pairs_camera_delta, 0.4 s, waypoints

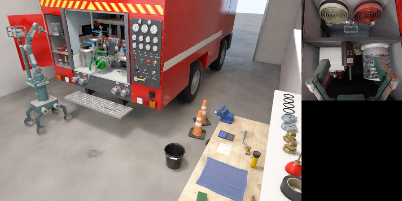R -1672 -1080 3327, 31 27 91, -91 -20 37, 70. Base. Camera 2158, 1 -88 -47

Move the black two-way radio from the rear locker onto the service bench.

position x=+13 y=+5 z=-9 rotation rx=+0.3 ry=+0.0 rz=+0.5 | base forward=+13 left=+20 turn_left=+0.0
